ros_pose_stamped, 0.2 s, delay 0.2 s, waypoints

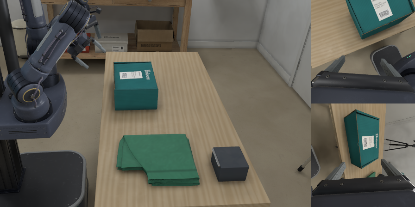R 322 93 237, 71 0 -71, 71 0 71, 109. L 313 332 232, 27 -15 -95, -50 -87 0, 110. Base. Camera 380 -1384 926, 14 83 -54, 99 -14 5
right_pose: {position: {x: 0.3216, y: 0.0929, z: 0.2365}, orientation: {x: 0.651, y: 0.655, z: 0.271, w: 0.271}}
right_gripper: {position: 0.1095}
left_pose: {position: {x: 0.3130, y: 0.3323, z: 0.2325}, orientation: {x: 0.954, y: -0.254, z: 0.153, w: 0.040}}
left_gripper: {position: 0.1096}
base: {forward: 0.0000, left: 0.0000, turn_left: 0.000}

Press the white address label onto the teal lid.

finished: true
